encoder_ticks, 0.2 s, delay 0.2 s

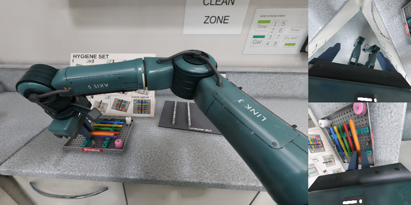R joints 111 -3 -97 78 -90 91 13, 487 68 942, 35 -15 -92, -85 37 -38, 9. L joints 154 60 -116 122 -49 100 -104, 299 245 1045, 1 0 -100, 30 -96 0, 110. Torso joints 262. Base. Head -19 28. Camera 115 -30 1218, 83 -29 -47, -33 -94 0
3311,2011,940,2935,1029,3087,2195,9,3797,2729,724,3440,1488,3189,865,110,262,0,0,2048,1828,2365

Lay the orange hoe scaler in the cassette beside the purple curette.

3303,2012,933,2943,1022,3079,2204,0,3796,2729,724,3440,1488,3189,865,110,262,0,0,2048,1828,2365
